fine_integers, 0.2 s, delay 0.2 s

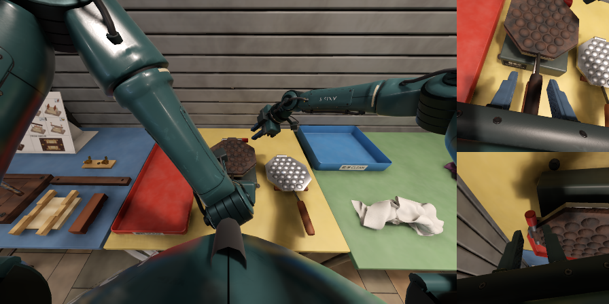R 624 -110 170, 30 46 -84, -94 -1 -34, 31. L 361 -3 187, 68 -1 -73, -1 -100 0, 46. Base. Head 0 45. Camera 111 0 568, 71 0 -70, 0 -100 0
62450,-10974,17026,-18993,17234,1275,3062,36139,-348,18701,29152,-104,11504,4582,0,0,0,4,7808

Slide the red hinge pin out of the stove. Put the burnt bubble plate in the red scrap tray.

62830,-10845,16747,-18837,17344,1205,3062,36134,-358,18711,29154,-106,11503,4582,-1,0,0,-20,7784
